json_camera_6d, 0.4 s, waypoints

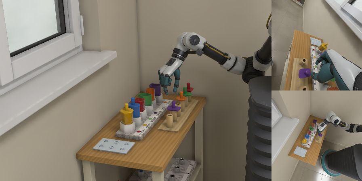R 150 0 1896, 4 94 35, -80 24 -56, 17, tips 15 25 125, 15 70 126, 6 43 74, -10 40 66, -21 39 59. Base. Camera 809, -5 -94 -34
{"arm": {"position": [0.150, 0.000, 1.896], "rotation": [0.604, 0.251, -0.756, -0.796, 0.242, -0.556], "gripper": 0.017, "thumb": [0.015, 0.025, 0.125], "index": [0.015, 0.070, 0.126], "middle": [0.006, 0.043, 0.074], "ring": [-0.010, 0.040, 0.066], "little": [-0.021, 0.039, 0.059]}, "base": [0.000, 0.000, 0.000]}

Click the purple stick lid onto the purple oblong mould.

{"arm": {"position": [0.163, 0.020, 1.906], "rotation": [0.605, 0.246, -0.758, -0.795, 0.242, -0.556], "gripper": 0.017, "thumb": [0.015, 0.025, 0.125], "index": [0.015, 0.069, 0.126], "middle": [0.006, 0.043, 0.074], "ring": [-0.010, 0.040, 0.066], "little": [-0.021, 0.039, 0.059]}, "base": [0.000, 0.000, 0.000]}
